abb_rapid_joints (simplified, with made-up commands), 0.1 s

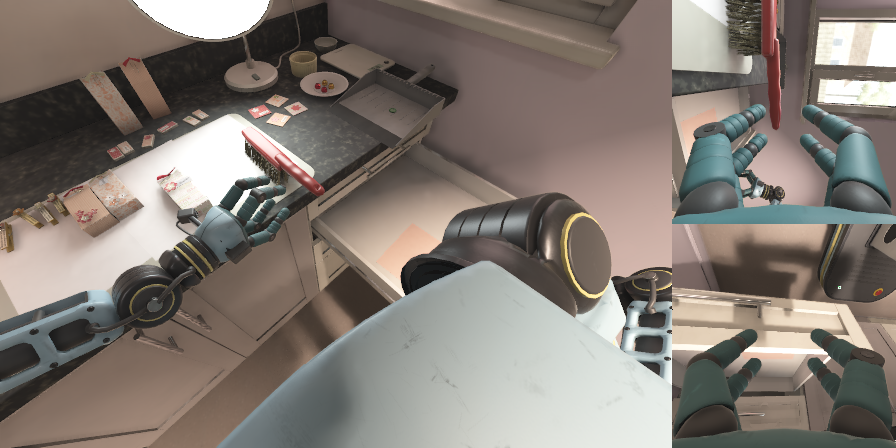R joints -55 -14 86 108 -98 92 -3, -46 -479 763, 46 10 -88, -15 99 4, 55, tips 19 -35 131, 19 36 131, -19 36 131, -19 -35 131. L joints 91 25 -113 115 -65 -19 -31, 386 -174 1000, 16 -98 -8, 3 -8 100, 37, tips 19 27 131, 19 -27 131, -19 -27 131, -19 27 131. Torso joints 651. Camera 102 -51 1340, 41 -40 -82, -69 -72 0
T_ROB_R: MoveAbsJ [-54.9,-14.2,85.8,107.5,-98.3,92.2,-2.7], v10, fine, tool0;
T_ROB_R: g_MoveTo 54.7;
T_ROB_R: Set_thumb [18.6,-35.3,130.9];
T_ROB_R: Set_index [18.6,35.6,130.7];
T_ROB_R: Set_middle [-18.6,35.5,131.1];
T_ROB_R: Set_ring [-18.6,-34.7,131.0];
T_ROB_L: MoveAbsJ [90.8,24.6,-113.3,114.5,-65.2,-19.3,-30.6], v10, fine, tool0;
T_ROB_L: g_MoveTo 37.4;
T_ROB_L: Set_thumb [18.5,26.7,131.5];
T_ROB_L: Set_index [18.6,-27.0,131.4];
T_ROB_L: Set_middle [-18.6,-27.0,131.2];
T_ROB_L: Set_ring [-18.6,26.7,130.7];
Set_torso [651.0];

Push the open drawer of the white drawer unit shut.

T_ROB_R: MoveAbsJ [-57.6,-15.8,76.0,105.9,-101.2,85.1,3.1], v400, fine, tool0;
T_ROB_R: g_MoveTo 54.3;
T_ROB_R: Set_thumb [18.6,-35.5,130.9];
T_ROB_R: Set_index [18.6,35.3,130.7];
T_ROB_R: Set_middle [-18.6,35.3,130.5];
T_ROB_R: Set_ring [-18.6,-35.4,131.4];
T_ROB_L: MoveAbsJ [91.0,24.6,-113.3,114.6,-65.0,-19.3,-30.7], v10, fine, tool0;
T_ROB_L: g_MoveTo 37.6;
T_ROB_L: Set_thumb [18.5,26.6,131.5];
T_ROB_L: Set_index [18.6,-26.9,131.5];
T_ROB_L: Set_middle [-18.6,-26.6,131.2];
T_ROB_L: Set_ring [-18.6,26.8,130.6];
